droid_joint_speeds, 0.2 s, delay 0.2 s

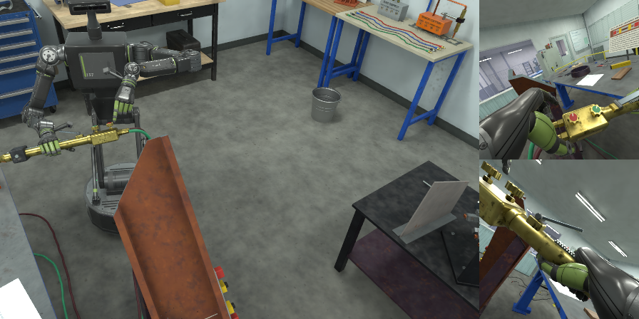R joints 25 25 -24 102 8 -23 27, 634 -134 1040, 77 30 -57, 55 14 82, 0, tips 76 58 100, 20 33 82, 6 28 75, -8 25 73, -19 26 74. L joints 106 51 -94 122 43 -60 92, 539 105 1173, 40 -33 -85, -91 -3 -42, 56, tips 15 2 124, 15 -95 126, 6 -43 74, -10 -40 66, -21 -39 60. Torso joints 465. Base. Camera 1972 313 2141, -74 18 -65, 18 98 6

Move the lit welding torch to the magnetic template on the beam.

[0.00, 0.00, 0.00, 0.00, 0.00, 0.00, 0.00, 1.00, 0.000, 0.000, 0.000, 0.000, 0.000, 0.000, 0.000, 0.000, 0.000, 0.000, 0.000, 0.000, 0.000, 0.000, 0.000, 0.00, 0.00, 0.00, 0.00, 0.00, 0.00, 0.00, 0.42, 0.000, 0.000, 0.000, 0.000, 0.000, 0.000, 0.000, 0.000, 0.000, 0.000, 0.000, 0.000, 0.000, 0.000, 0.000, 0.000, 0.000, 0.000, 0.00]
